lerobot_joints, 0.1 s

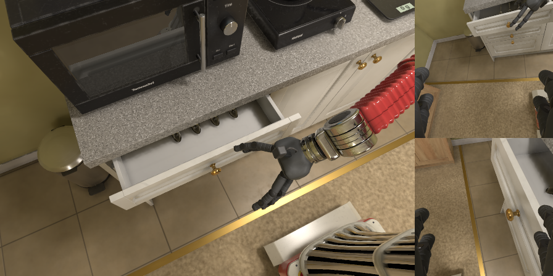R joints -35 39 14 126 -164 49 -58, 380 -453 168, 71 -14 -69, -19 -98 1, 126, tips 18 -74 147, 18 74 147, -18 74 147, -18 -74 147. L joints 60 40 -49 129 -104 72 -108, 431 16 467, 27 -70 -66, -94 -5 -34, 126, tips 18 74 147, 18 -74 147, -18 -74 147, -18 74 147. Torso joints 582. Camera 548 -347 779, -17 -37 -92, -90 43 0
{"right_j1.pos": -35.1, "right_j2.pos": 39.4, "right_j3.pos": 13.6, "right_j4.pos": 125.7, "right_j5.pos": -163.6, "right_j6.pos": 49.2, "right_j7.pos": -57.5, "right_grip.pos": 100, "right_thumb_x.pos": 18.4, "right_thumb_y.pos": -73.9, "right_thumb_z.pos": 146.7, "right_index_x.pos": 18.4, "right_index_y.pos": 73.7, "right_index_z.pos": 146.7, "right_middle_x.pos": -18.4, "right_middle_y.pos": 73.7, "right_middle_z.pos": 146.7, "right_ring_x.pos": -18.4, "right_ring_y.pos": -73.7, "right_ring_z.pos": 146.7, "left_j1.pos": 60.3, "left_j2.pos": 40.4, "left_j3.pos": -48.5, "left_j4.pos": 128.8, "left_j5.pos": -103.9, "left_j6.pos": 71.7, "left_j7.pos": -108.1, "left_grip.pos": 100, "left_thumb_x.pos": 18.4, "left_thumb_y.pos": 74.0, "left_thumb_z.pos": 146.6, "left_index_x.pos": 18.4, "left_index_y.pos": -74.1, "left_index_z.pos": 146.5, "left_middle_x.pos": -18.4, "left_middle_y.pos": -74.1, "left_middle_z.pos": 146.5, "left_ring_x.pos": -18.4, "left_ring_y.pos": 74.1, "left_ring_z.pos": 146.5, "t1.pos": 581.6}

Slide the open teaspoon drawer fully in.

{"right_j1.pos": -35.5, "right_j2.pos": 33.2, "right_j3.pos": 10.9, "right_j4.pos": 121.1, "right_j5.pos": -163.7, "right_j6.pos": 41.9, "right_j7.pos": -67.0, "right_grip.pos": 100, "right_thumb_x.pos": 18.4, "right_thumb_y.pos": -73.8, "right_thumb_z.pos": 146.7, "right_index_x.pos": 18.4, "right_index_y.pos": 73.6, "right_index_z.pos": 146.7, "right_middle_x.pos": -18.4, "right_middle_y.pos": 73.6, "right_middle_z.pos": 146.7, "right_ring_x.pos": -18.4, "right_ring_y.pos": -73.6, "right_ring_z.pos": 146.7, "left_j1.pos": 60.3, "left_j2.pos": 40.4, "left_j3.pos": -48.6, "left_j4.pos": 128.7, "left_j5.pos": -104.0, "left_j6.pos": 71.7, "left_j7.pos": -108.1, "left_grip.pos": 100, "left_thumb_x.pos": 18.4, "left_thumb_y.pos": 74.0, "left_thumb_z.pos": 146.6, "left_index_x.pos": 18.4, "left_index_y.pos": -74.1, "left_index_z.pos": 146.5, "left_middle_x.pos": -18.4, "left_middle_y.pos": -74.1, "left_middle_z.pos": 146.5, "left_ring_x.pos": -18.4, "left_ring_y.pos": 74.1, "left_ring_z.pos": 146.5, "t1.pos": 581.8}
